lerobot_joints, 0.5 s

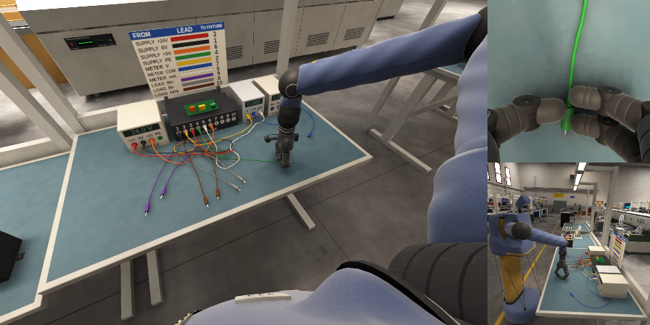R joints 109 51 -125 119 -71 0 168, 640 -341 7, -1 -6 -100, 97 -24 0, 3, tips 0 -14 159, 15 9 161, -15 13 161. Torso joints 675. Base. Head -15 48. Camera 132 -27 639, 64 -17 -75, -26 -97 0
{"j1.pos": 108.9, "j2.pos": 50.9, "j3.pos": -124.7, "j4.pos": 118.7, "j5.pos": -70.6, "j6.pos": 0.1, "j7.pos": 168.3, "grip.pos": 2, "thumb_x.pos": 0.0, "thumb_y.pos": -14.2, "thumb_z.pos": 159.4, "index_x.pos": 15.2, "index_y.pos": 9.2, "index_z.pos": 160.6, "middle_x.pos": -15.2, "middle_y.pos": 12.5, "middle_z.pos": 161.1, "t1.pos": 675.4, "forward.pos": 0.0, "left.pos": 0.0, "turn_left.pos": 0.0, "pan.pos": -14.9, "tilt.pos": 48.0}

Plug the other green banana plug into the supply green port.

{"j1.pos": 115.6, "j2.pos": 50.7, "j3.pos": -122.7, "j4.pos": 121.2, "j5.pos": -74.8, "j6.pos": 5.4, "j7.pos": 154.5, "grip.pos": 0, "thumb_x.pos": 0.0, "thumb_y.pos": 4.4, "thumb_z.pos": 146.5, "index_x.pos": 15.2, "index_y.pos": -5.8, "index_z.pos": 150.6, "middle_x.pos": -15.2, "middle_y.pos": -5.5, "middle_z.pos": 151.0, "t1.pos": 675.2, "forward.pos": 0.1, "left.pos": 0.0, "turn_left.pos": 0.0, "pan.pos": -14.9, "tilt.pos": 48.0}
